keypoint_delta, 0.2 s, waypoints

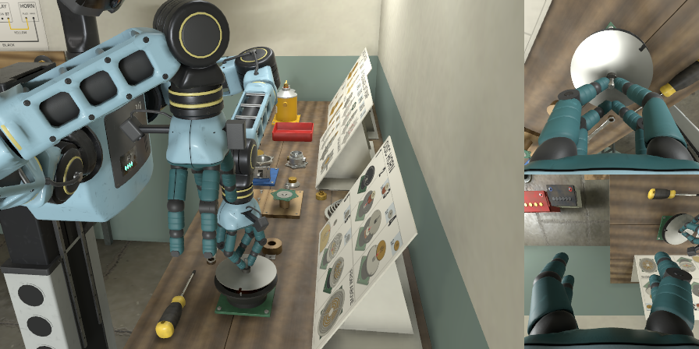R -77 292 529, 0 100 0, 13 0 99, 112, tips 19 -66 131, 19 66 131, -19 66 131, -19 -66 131. L -60 555 832, -1 100 0, -83 -1 -55, 3, tips 19 9 131, 19 -10 132, -19 -6 130, -19 6 130. Base. Camera 644, -1 41 91, 100 3 0

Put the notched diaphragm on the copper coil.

R500500499t500500500i500500500m500500500r500500500 L500503500504500502497500497t500493497i500510496m500506498r500494498 B500500500
